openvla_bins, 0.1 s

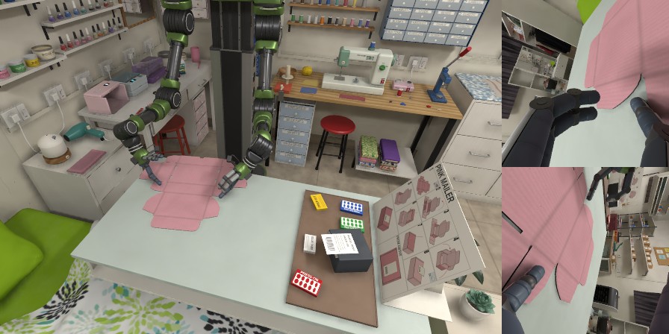R -379 33 1181, 72 65 -24, 28 -60 -75, 126, tips 0 -62 141, 12 104 128, -12 104 128. L -118 89 1112, -70 64 -31, -3 41 91, 44, tips 0 69 145, 12 8 133, -12 8 133. Base. Camera 1156, 2 -78 -63

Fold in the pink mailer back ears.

128 128 128 128 128 128 255 128 135 131 128 128 128 128 128 128 128 128 127 128 128 128 82 128 128 128 128 128 128 128 128 128 128 128 128
